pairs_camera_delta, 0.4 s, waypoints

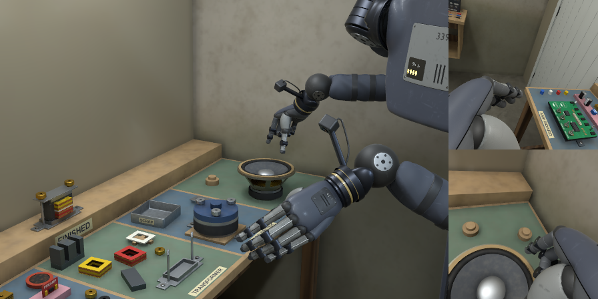R 148 -16 1761, -30 94 18, -32 -27 91, 63, tips 15 -7 125, 14 98 126, 6 43 74, -10 40 66, -21 39 59. L 57 129 1014, -75 48 46, 41 -21 89, 96, tips 15 12 123, 21 -106 124, 4 -106 125, -13 -107 122, -28 -104 102. Camera 678, 1 -95 -31

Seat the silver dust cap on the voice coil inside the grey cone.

R: position x=+27 y=-22 z=+7 rotation rx=-6.1 ry=-8.1 rz=+12.9 grip=+8 thumb thumb_x=+0 thumb_y=-5 thumb_z=-1 index index_x=+1 index_y=+7 index_z=-2 middle middle_x=+0 middle_y=+0 middle_z=+0 ring ring_x=+0 ring_y=+0 ring_z=+0 little little_x=+0 little_y=+0 little_z=+0 | L: position x=+0 y=+0 z=+0 rotation rx=+0.0 ry=+0.0 rz=+0.0
